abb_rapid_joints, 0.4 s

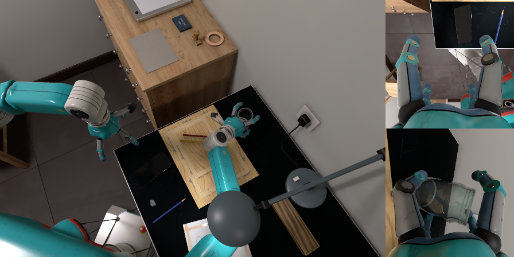R joints 47 38 -41 69 -4 -57 119, 710 -397 56, 80 -40 -44, -3 -77 64, 104, tips 0 -59 123, 59 0 123, 0 59 123, -59 0 123. L joints 101 24 -61 85 -82 103 -6, 419 -12 269, 0 0 -100, 0 -100 0, 126, tips 0 73 123, 73 0 123, 0 -73 123, -73 0 123. Torso joints 369. Camera 224 -321 956, 39 12 -92, 29 -96 0
T_ROB_R: MoveAbsJ [47.5,38.0,-40.9,69.0,-3.9,-57.2,119.2], vmax, fine, tool0;
T_ROB_R: g_MoveTo 104.3;
T_ROB_R: Set_thumb [0.0,-59.2,123.2];
T_ROB_R: Set_index [58.6,0.0,123.3];
T_ROB_R: Set_middle [0.0,58.5,123.1];
T_ROB_R: Set_ring [-58.9,0.0,123.2];
T_ROB_L: MoveAbsJ [101.0,23.6,-61.0,85.1,-81.7,103.2,-5.9], vmax, fine, tool0;
T_ROB_L: g_MoveTo 126.1;
T_ROB_L: Set_thumb [0.0,72.7,123.1];
T_ROB_L: Set_index [72.8,0.0,123.1];
T_ROB_L: Set_middle [0.0,-72.8,123.1];
T_ROB_L: Set_ring [-72.8,0.0,123.1];
Set_torso [368.8];

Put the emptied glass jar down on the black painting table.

T_ROB_R: MoveAbsJ [45.8,41.4,-41.2,79.4,-2.3,-64.3,119.4], vmax, fine, tool0;
T_ROB_R: g_MoveTo 126.1;
T_ROB_R: Set_thumb [0.0,-72.3,123.3];
T_ROB_R: Set_index [72.4,0.0,123.4];
T_ROB_R: Set_middle [0.0,72.3,123.3];
T_ROB_R: Set_ring [-72.3,0.0,123.3];
T_ROB_L: MoveAbsJ [101.0,23.6,-61.0,85.1,-81.6,103.2,-5.8], vmax, fine, tool0;
